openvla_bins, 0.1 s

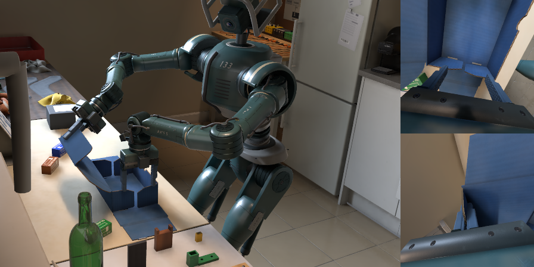R -424 13 1588, -61 71 -34, 47 68 57, 2. L -194 161 1562, -7 92 39, 88 -13 45, 87. Base. Camera 1602, 6 -92 -38

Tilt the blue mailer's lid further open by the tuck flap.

129 128 128 127 128 128 0 128 128 128 128 128 128 203 128 128 128
